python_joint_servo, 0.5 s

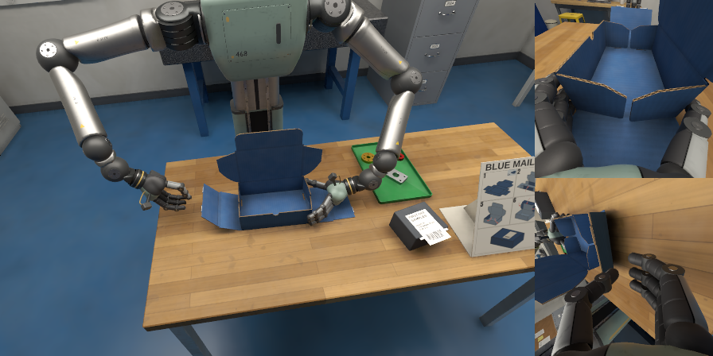R joints 75 84 -117 106 -32 29 -155, 362 -317 94, 5 71 -71, -4 -70 -71, 14, tips 0 -17 145, 23 15 147, 0 15 147, -23 15 147. L joints 30 50 -73 84 -33 40 106, 404 100 33, -3 -95 -32, -100 4 -2, 126, tips 0 94 133, 23 -86 138, 0 -82 142, -23 -81 143. Torso joints 830. Base. Camera 1056 -104 869, -69 8 -72, 16 99 -4
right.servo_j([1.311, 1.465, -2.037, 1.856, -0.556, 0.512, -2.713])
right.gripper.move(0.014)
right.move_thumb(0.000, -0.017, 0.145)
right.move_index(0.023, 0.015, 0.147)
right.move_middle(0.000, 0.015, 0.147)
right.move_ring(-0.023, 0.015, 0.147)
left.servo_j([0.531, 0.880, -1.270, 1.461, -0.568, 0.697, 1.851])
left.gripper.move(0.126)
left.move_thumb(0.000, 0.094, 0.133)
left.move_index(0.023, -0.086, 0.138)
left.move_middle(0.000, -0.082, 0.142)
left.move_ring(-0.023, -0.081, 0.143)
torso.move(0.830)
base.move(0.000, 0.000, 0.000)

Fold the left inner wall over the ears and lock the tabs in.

right.servo_j([1.290, 1.448, -2.044, 1.836, -0.529, 0.510, -2.717])
right.gripper.move(0.007)
right.move_thumb(0.000, -0.014, 0.145)
right.move_index(0.023, 0.011, 0.147)
right.move_middle(0.000, 0.011, 0.147)
right.move_ring(-0.023, 0.011, 0.147)
left.servo_j([0.530, 0.878, -1.271, 1.459, -0.568, 0.698, 1.850])
left.move_thumb(0.000, 0.089, 0.136)
left.move_middle(0.000, -0.077, 0.145)
left.move_ring(-0.023, -0.075, 0.145)
